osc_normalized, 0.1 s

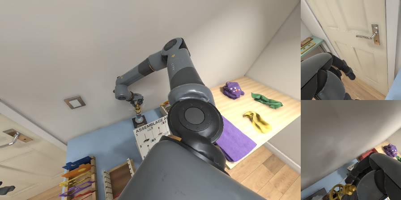R 477 -436 240, -2 -1 -100, -13 -99 2, 21, tips 17 27 123, 25 64 124, 6 64 124, -14 43 56. L 547 209 331, 11 -26 -96, -85 -52 4, 26, tips 17 -17 123, 26 -75 125, 6 -43 75, -13 -40 66. Base. Head -55 45. Camera 97 -67 801, 41 -58 -70, -82 -57 0

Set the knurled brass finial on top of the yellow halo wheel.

[-0.001, 0.000, -0.005, 0.000, 0.000, 0.000, 0.87, 0.000, 0.000, 0.000, 0.000, 0.000, 0.000, 0.000, 0.000, 0.000, 0.000, 0.000, 0.000, 0.000, 0.000, 0.000, 0.000, 0.000, 0.000, 0.47, 0.000, 0.000, 0.000, 0.000, 0.000, 0.000, 0.000, 0.000, 0.000, 0.000, 0.000, 0.000, 0.000, 0.000, 0.000, 0.000, 0.000]
